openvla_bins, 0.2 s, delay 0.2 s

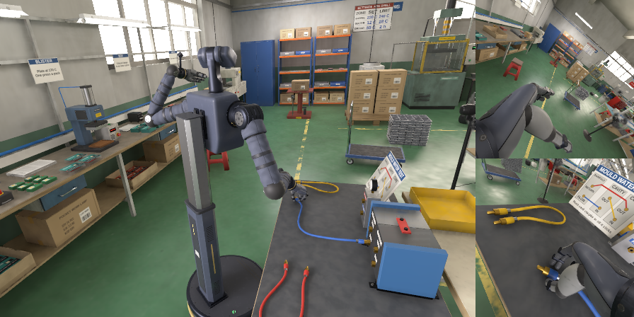R 357 241 1581, 4 82 57, 97 -16 16, 28, tips 15 25 124, 24 68 125, 6 68 125, -10 40 66, -22 39 59. L -210 -525 1699, 95 16 26, 19 33 -92, 96, tips 15 12 123, 21 -106 124, 4 -106 125, -13 -107 122, -28 -104 102. Base. Camera 867, -6 -92 -38

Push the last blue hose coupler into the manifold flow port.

128 128 128 128 128 128 52 128 132 128 128 124 128 128 125 128 128 128 128 128 128 128 128 128 128 128 128 128 255 128 128 128 128 128 128 128 128 128 128 128 128 128 128 128 128 128 128
